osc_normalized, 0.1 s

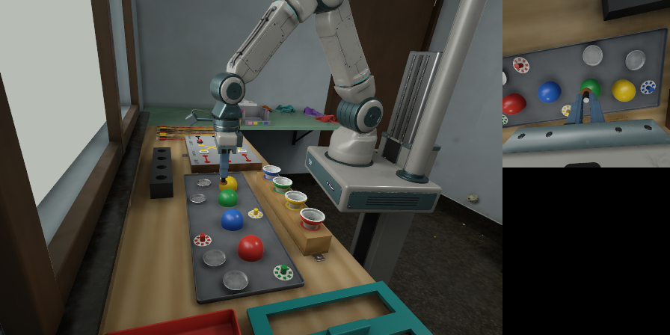R 502 153 108, 0 0 -100, 9 -100 0, 11. Camera 525 828 408, -13 -91 -39, -99 11 8

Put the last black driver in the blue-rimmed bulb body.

[-0.113, -0.071, 0.038, 0.000, 0.000, 0.000, 0.86]
